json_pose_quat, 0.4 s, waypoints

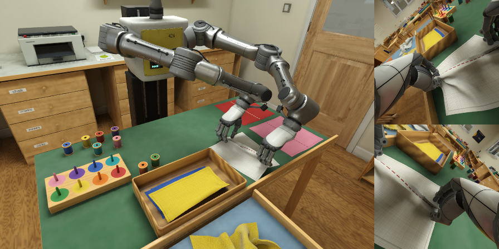R 539 114 785, 0 0 -100, 1 -100 0, 30, tips 15 30 133, 24 75 134, 6 77 135, -11 78 132. L 739 124 806, -1 0 -100, 0 100 0, 0, tips 19 -52 132, 24 -67 133, 6 -58 138, -11 -58 131. Base. Camera 1088 -484 1360, -70 47 -55, 54 84 4
{"right": {"position": [0.539, 0.114, 0.785], "rotation": [0.000, -1.000, -0.003, 0.000], "gripper": 0.030, "thumb": [0.015, 0.030, 0.133], "index": [0.024, 0.075, 0.134], "middle": [0.006, 0.077, 0.135], "ring": [-0.011, 0.078, 0.132]}, "left": {"position": [0.739, 0.124, 0.806], "rotation": [0.004, 0.002, -1.000, -0.002], "gripper": 0.000, "thumb": [0.019, -0.052, 0.132], "index": [0.024, -0.067, 0.133], "middle": [0.006, -0.058, 0.138], "ring": [-0.011, -0.058, 0.131]}, "base": [0.000, 0.000, 0.000]}

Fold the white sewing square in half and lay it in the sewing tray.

{"right": {"position": [0.541, 0.115, 0.779], "rotation": [0.000, -1.000, -0.002, 0.000], "gripper": 0.038, "thumb": [0.014, 0.023, 0.135], "index": [0.024, 0.077, 0.135], "middle": [0.006, 0.078, 0.136], "ring": [-0.011, 0.079, 0.132]}, "left": {"thumb": [0.023, -0.085, 0.112], "index": [0.023, -0.053, 0.128], "middle": [0.005, -0.038, 0.128]}}
